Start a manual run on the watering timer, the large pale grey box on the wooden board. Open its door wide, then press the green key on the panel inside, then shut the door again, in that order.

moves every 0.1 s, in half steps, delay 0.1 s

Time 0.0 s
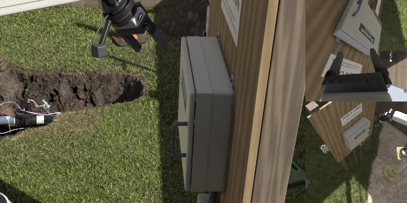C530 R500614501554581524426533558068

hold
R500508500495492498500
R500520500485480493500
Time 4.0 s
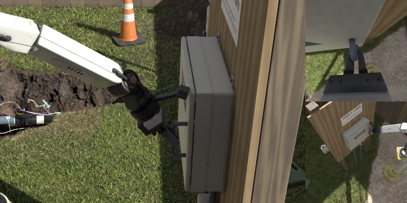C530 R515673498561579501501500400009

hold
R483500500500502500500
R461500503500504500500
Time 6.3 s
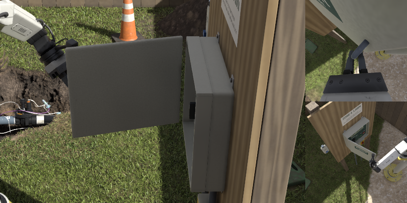C530 R448673565559575470454500411010

R508500597498510501500
R513500593499508503500
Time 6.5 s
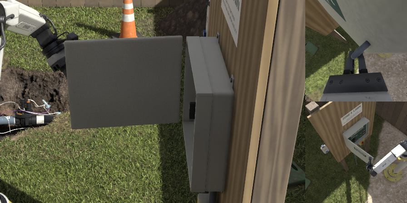C530 R448673575558574467450500414010

R519500585499508503500
R521500573499508503500
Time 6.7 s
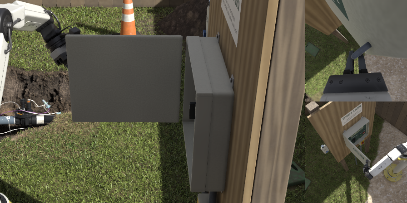C530 R449673585557574464446501416010

R522500564499506503500
R523500554499504503500
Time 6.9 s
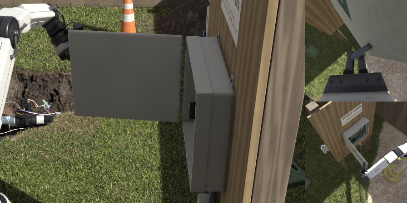C530 R450673590556574463444501417010

R521500542499502503500
R514500523499500503500
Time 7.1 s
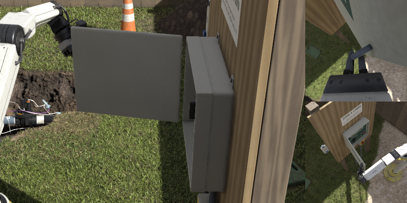C530 R452673595555574461442501418010

hold
hold
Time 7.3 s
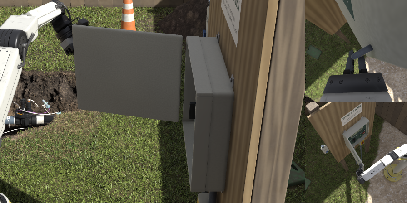C530 R452673597555574461442501419010

R506500500499498503515
hold
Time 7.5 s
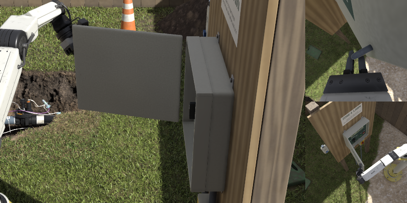C530 R452673597555574461442501419010

hold
hold
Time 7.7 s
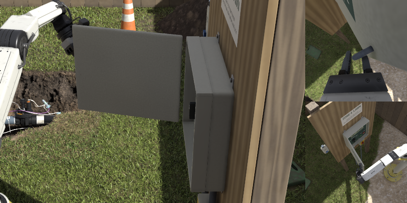C530 R453673597555574461442500419025

hold
R490502508500496500500
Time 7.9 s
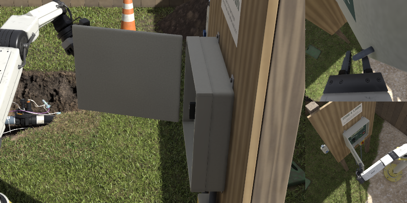C530 R453673597555574461442500418025

R473502520500492500500
R456500526500486500500
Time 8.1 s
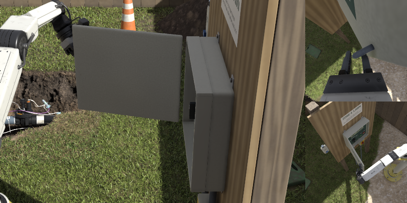C530 R450673599556574463444500417025

R443500524500480500500
R441500512500476500500
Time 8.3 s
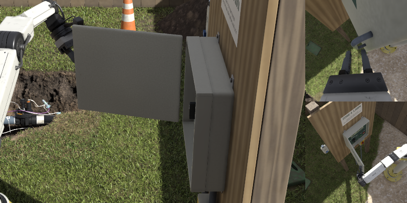C530 R446673601558574465449500414025

R448500490500472500500
R460498469500472500500
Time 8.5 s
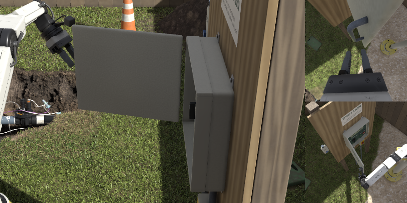C530 R439674601562574473460500409025

R473498452501476502500
R482500441501480502500
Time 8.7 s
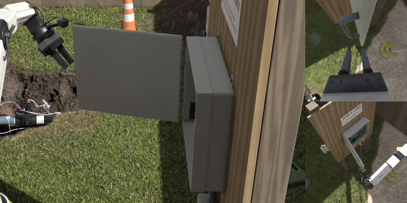C530 R436673598563574478467500406025

R490500434500482500475
R504502425500482500500
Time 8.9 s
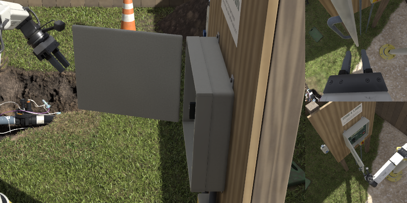C530 R434673591565574482473500404023

R518502418498482501500
R541500416498486501500
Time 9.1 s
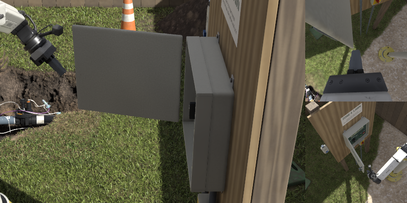C530 R435673583566574487480500402000

R563500419499488498500
R578502425499492498500
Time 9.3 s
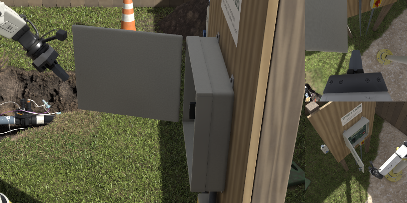C530 R442673572567574491487500401000

R584502431499494498500
R587500434499494498500
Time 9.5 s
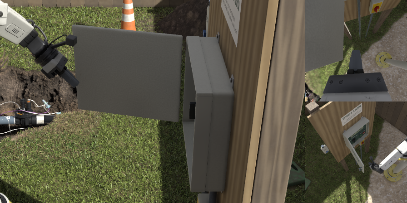C530 R449674566567574492488500401000

R589500433499494498500
R589500433500494500500
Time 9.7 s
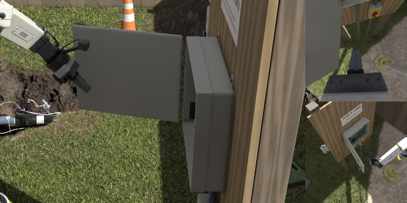C530 R461674557568573494491500400000

R587500434500494500500
R587500434499494498500
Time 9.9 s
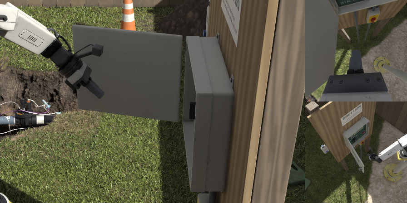C530 R468674551568573496493500400000

R587500434499496498500
R588500436499496498500
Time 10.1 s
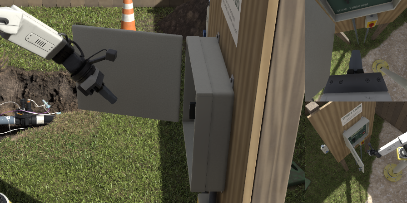C530 R478674544568573497495500400000

R588498436499494498500
R588500436499494498500
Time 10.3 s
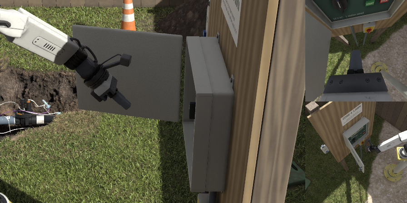C530 R487674537569573498497500400000

R587502438499494498500
R585506445
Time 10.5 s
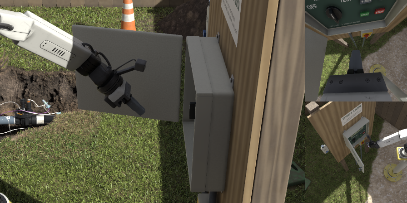C530 R497674530569572500499500400000

R584508454499498498500
R571510467
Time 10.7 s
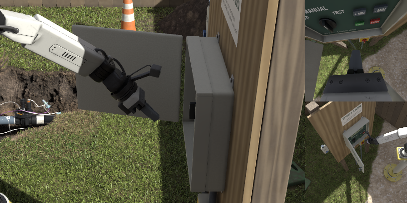C530 R506675524569572500501500400000

R552510480
R531508491500500500500
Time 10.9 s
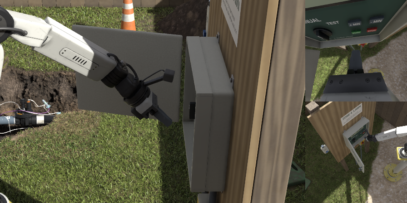C530 R514676521570572500501500400000

hold
hold
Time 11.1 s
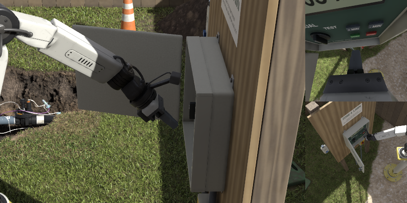C530 R516677520569572501501500400000

hold
hold
R506510500
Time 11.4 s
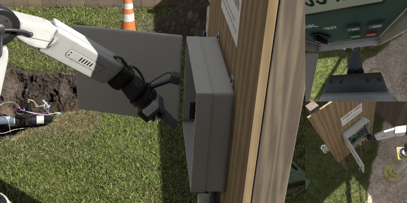C530 R516676521570572501501500400000

R517522500
R526536502
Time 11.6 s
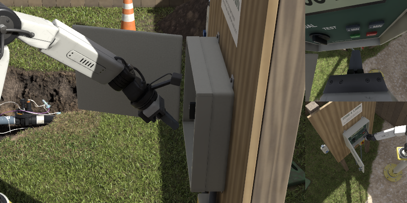C530 R517679521569572500501499400000

R532542502
R534538501
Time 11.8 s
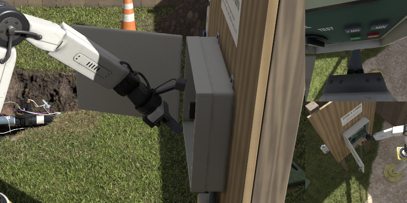C530 R520682521569572501501500400000

R534530501
R532520502
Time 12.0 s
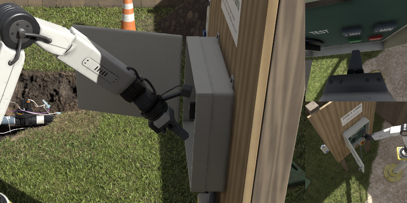C530 R523686521570572500501500400000

R530512500
R525506500
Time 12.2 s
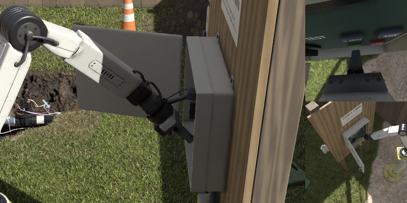C530 R528688521569572500501500400000

R522502501
R513500500
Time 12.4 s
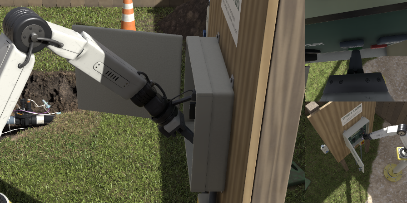C530 R529688521570572500501500400000

hold
hold
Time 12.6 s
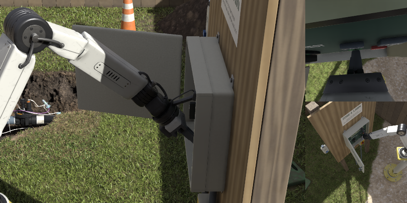C530 R530688521569572500501500400000

R487496500
R462494500
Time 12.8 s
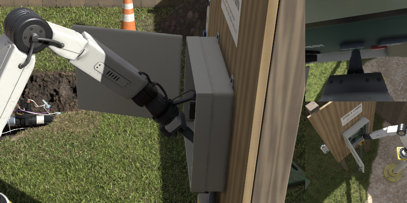C530 R529688521569572500501500400000

R432488506
R412486515
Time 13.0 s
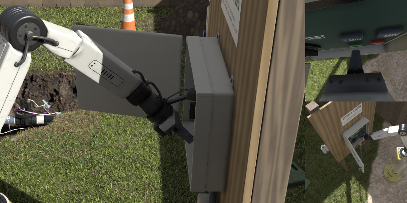C530 R524687521569572501501500400000

R404486527501502502500
R403486538501504502500
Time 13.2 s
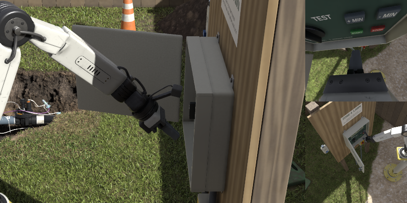C530 R511685524569572500501500400000

R405488550501506502500
R408488557500506500525
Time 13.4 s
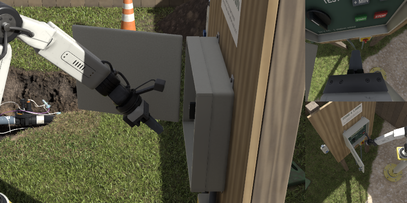C530 R504684528569572499499500400000

R411488560500504500500
R411488562501504502500
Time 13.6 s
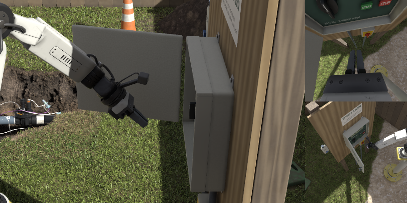C530 R494683534569572498497500400015

R412486564501506502500
R412486564501506502500
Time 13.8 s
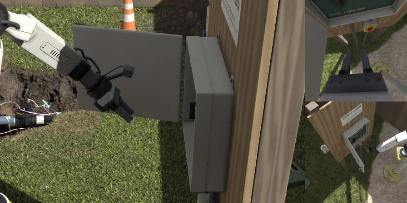C530 R484681541569573497495500400025

R411488562501504502500
R411488562501504502500
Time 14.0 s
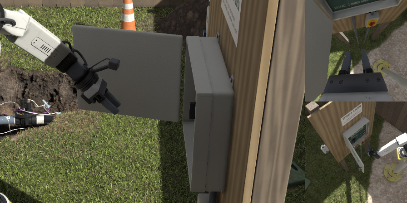C530 R475680548568573496493500400025

R412486564499506503500
R412486564499506503500
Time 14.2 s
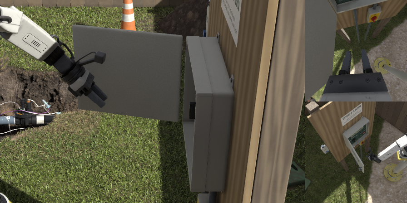C530 R463678557568573494491500400025

R411488562501506502500
R413488562
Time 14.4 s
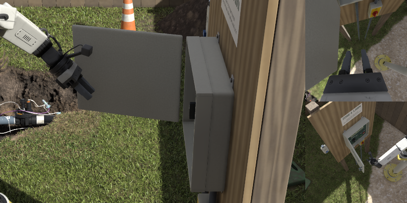C530 R455677562567574492489500401025

R417486565500506500500
R420488570500508500500
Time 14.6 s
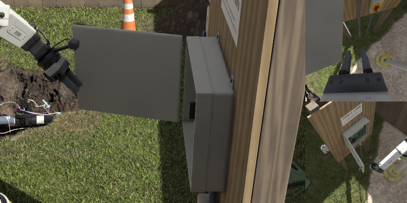C530 R446676569567574492488500401025

R436490579501512502500
R456492587501516502500
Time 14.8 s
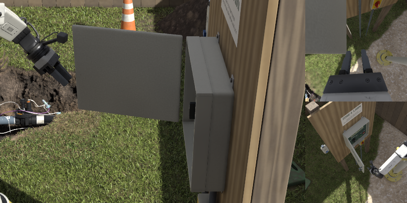C530 R438674577567574489484500401025

R482496582500518500500
R501500576500518500500
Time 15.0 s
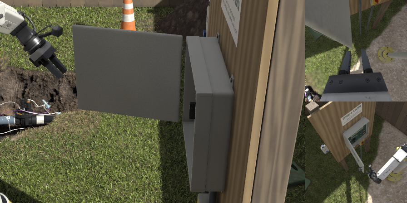C530 R434673586565574485478500403025

R513500568500520500500
R520498557502522499500
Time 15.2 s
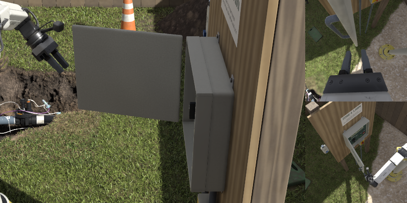C530 R434674594564574480471499404025

R523498547502524499500
R528500533500526500500
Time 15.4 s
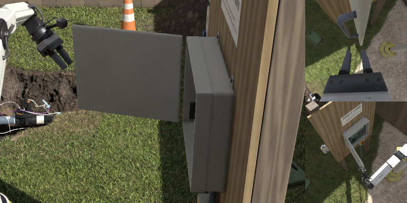C530 R437673599562574475462500407025

R531500517500526500500
R528498507502524499500
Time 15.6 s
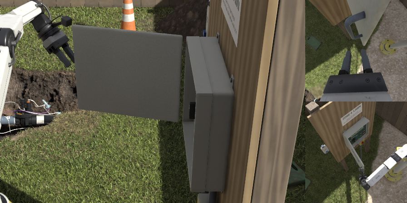C530 R440674602559574468453499412025

R523498505502520499500
R513500502500512500500
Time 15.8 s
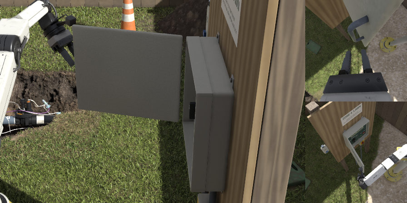C530 R443673603556574463444500417025

hold
hold
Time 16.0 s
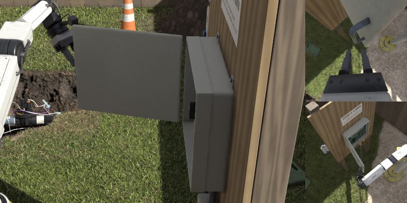C530 R444673603555574462443500418025

hold
R511500494
R523500486
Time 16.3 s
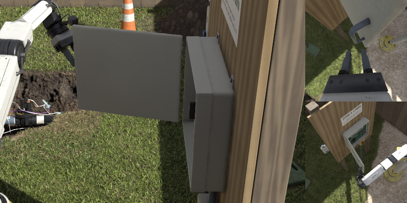C530 R444673603555574462443500418025

R531500479
R534500476
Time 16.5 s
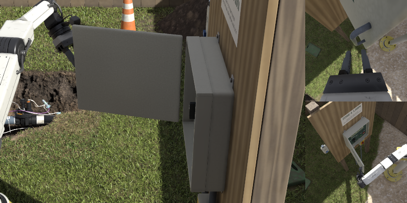C530 R447674601555574462443500418025

R533498478
R526500483
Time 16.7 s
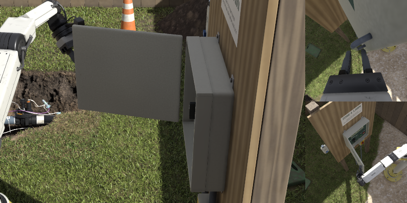C530 R450674599555574462443500418025

R514500491
R505500496
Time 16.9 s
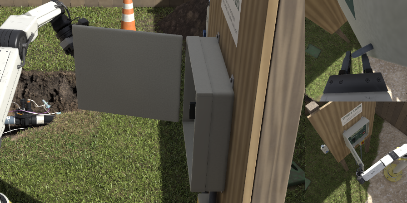C530 R452673597555574462443500418025

hold
R500500500500500500475
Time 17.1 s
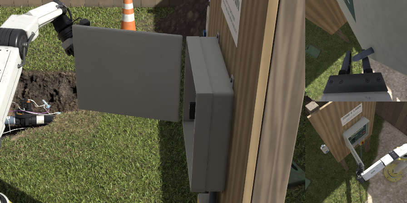C530 R453673597555574462443500418025

hold
hold
